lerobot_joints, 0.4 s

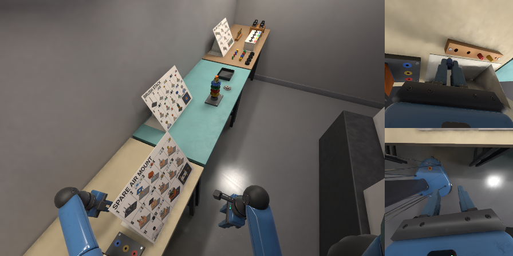R joints 1 -22 131 19 -106 113, 299 -151 1014, 5 30 -95, 95 -31 -5, 44. L joints 31 3 90 22 -97 -143, 426 328 917, 13 -36 -92, 90 -35 27, 14. Torso joints 841. Base. Camera 103 -8 1765, 67 -7 -74, -11 -99 0
{"right_j1.pos": 1.1, "right_j2.pos": -22.0, "right_j3.pos": 131.4, "right_j4.pos": 18.6, "right_j5.pos": -105.9, "right_j6.pos": 113.0, "right_grip.pos": 47, "left_j1.pos": 31.0, "left_j2.pos": 2.7, "left_j3.pos": 90.1, "left_j4.pos": 22.1, "left_j5.pos": -96.7, "left_j6.pos": -142.7, "left_grip.pos": 15, "t1.pos": 840.6, "forward.pos": 0.0, "left.pos": 0.0, "turn_left.pos": 0.0}

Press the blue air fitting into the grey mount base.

{"right_j1.pos": 1.8, "right_j2.pos": -21.6, "right_j3.pos": 130.9, "right_j4.pos": 18.7, "right_j5.pos": -106.1, "right_j6.pos": 112.5, "right_grip.pos": 47, "left_j1.pos": 30.5, "left_j2.pos": 2.8, "left_j3.pos": 90.0, "left_j4.pos": 22.0, "left_j5.pos": -96.6, "left_j6.pos": -142.3, "left_grip.pos": 0, "t1.pos": 840.6, "forward.pos": -33.7, "left.pos": 26.8, "turn_left.pos": -4.4}
